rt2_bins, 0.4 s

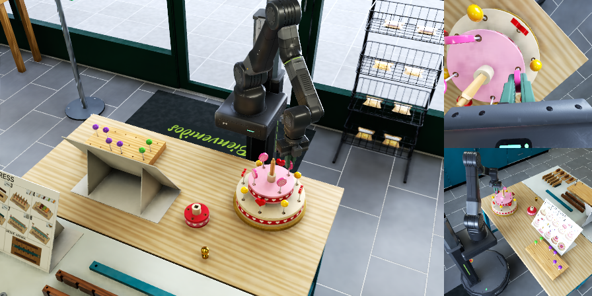R 418 318 191, -3 -2 -100, -72 70 0, 8. Base. Camera 1646 633 1346, -68 -33 -65, -43 90 -1

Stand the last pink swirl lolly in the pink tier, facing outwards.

0 128 128 128 128 128 128 201 128 128 128
